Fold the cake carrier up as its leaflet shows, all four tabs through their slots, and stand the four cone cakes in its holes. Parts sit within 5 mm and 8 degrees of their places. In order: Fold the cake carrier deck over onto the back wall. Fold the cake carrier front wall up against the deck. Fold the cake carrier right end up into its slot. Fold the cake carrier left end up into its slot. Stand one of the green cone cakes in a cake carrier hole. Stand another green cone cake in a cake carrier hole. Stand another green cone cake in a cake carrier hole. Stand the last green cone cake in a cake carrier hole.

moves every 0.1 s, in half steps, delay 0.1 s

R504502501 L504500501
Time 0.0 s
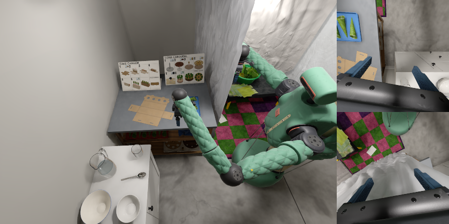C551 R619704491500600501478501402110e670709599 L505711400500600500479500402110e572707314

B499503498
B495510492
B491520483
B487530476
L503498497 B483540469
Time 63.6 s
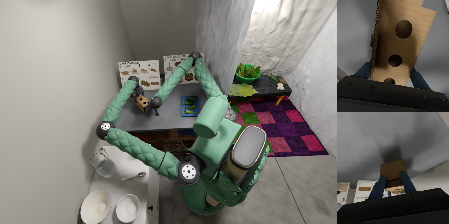C551 R440751463460579547424500435042e545681527 L415755492501600499576500565085e393692368

R485494513
R490498507
hold
R500496497
R515498481
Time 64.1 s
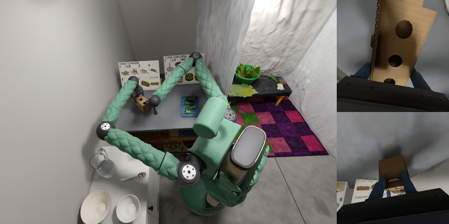C551 R438750466460579547424500435042e546681527 L414755493501600499576500565085e393692368

R530500465
R535500456e489496495
R534500458
R522500474
R508500488
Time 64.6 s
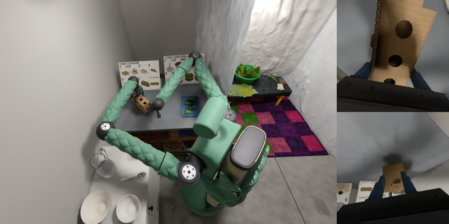C551 R445751457459578547424500435042e545679526 L415755492501600499576500565085e393692368

hold
hold
R515526478 L504496487
R528556458 L505496477500498500500
R532570451 L501496482500486500500
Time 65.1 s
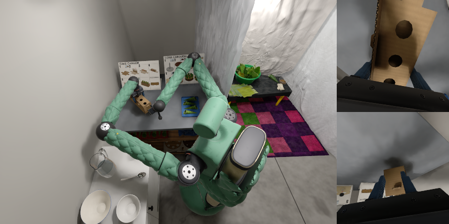C551 R447755454460578547424500435042e543680525 L415755491501600499576500565085e393692367

R532568454 L498496493500470500500
R534570455e453540492 L501498499500452500500e503498511
R530562459e454538490 L503496500500438500500
R520536472e472528495 L503494497500420500500
L503496497501404501500
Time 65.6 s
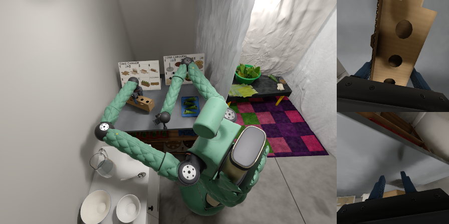C551 R455774443460578547424500435042e530689523 L415755490501600499541500591085e393689366

L501496499501400501500e509486508
L501498499500398500500
L500494497500396500500e512482511
L500498497500396500500e512480511
L500496497500398500500e513480512
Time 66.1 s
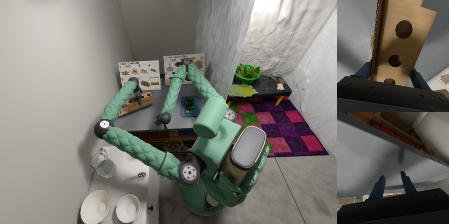C551 R456774442460578547424500435042e529690523 L415755490501600500449500586085e395683365

L501496496500398500500
L501496499500396500500e515480514
L501496499500398500500
L501496499500400500500e518478516
L500496497500400500500
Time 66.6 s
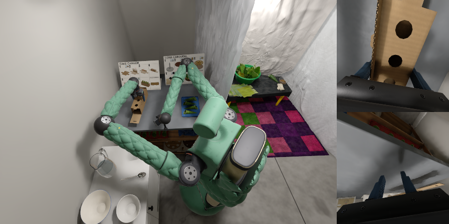C551 R456774442460578547424500435042e529690523 L415755490500600501400500505085e399674366

L500496497501412501500e518482516
L500498497500428500500
L501496499500444500500
L501496499500462500500e509496514
L501496496501480501500
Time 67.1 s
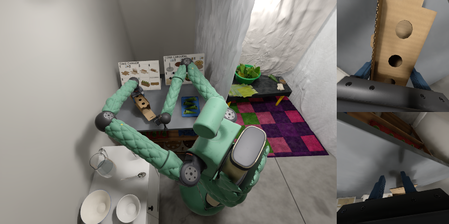C551 R456774442460578547424500435042e529690523 L415755490499600500420500440085e404667367

hold
hold
R500498497
R497498500
R479498519 L501496499500498500500
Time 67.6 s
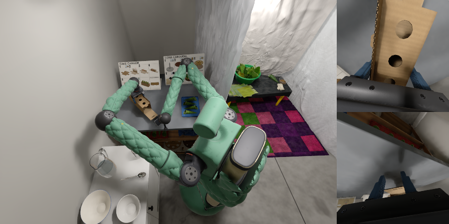C551 R456774442460578547424500435042e529690523 L415755490499600501424500435085e405664367

R466496536
R471480531
R485460516
R489444509
R486436512
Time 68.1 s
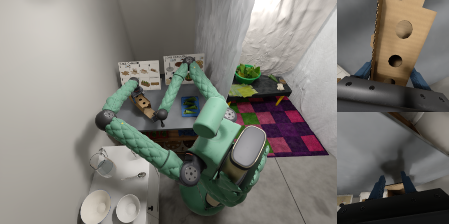C551 R450769449460578547424500435042e533689525 L415755490498600501424500435085e405664367

R479438519
R475444526e528480505
R471452531e524484503
R470458532
R469468534
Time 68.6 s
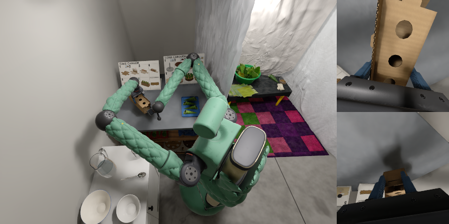C551 R443754456460578547424500435042e541681525 L415755490499600500424500435085e405665367

R469476534
R474484528 L500498497
R481490520
R485494513
R490496507
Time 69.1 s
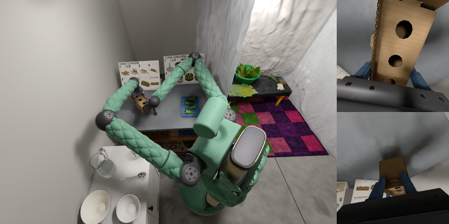C551 R437750465460578547424500435042e544681526 L415755490499600501424500435085e405665367

hold
R500498497
R514500483
R529500467
R537500455e489496495
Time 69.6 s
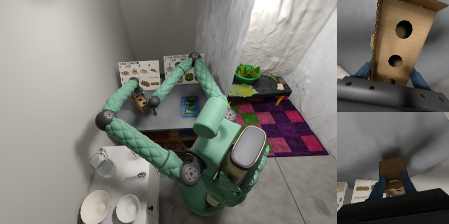C551 R438750463460578547424500435042e544681526 L415755490499600501424500435085e405665367

R535500456
R523498472
hold
hold
hold
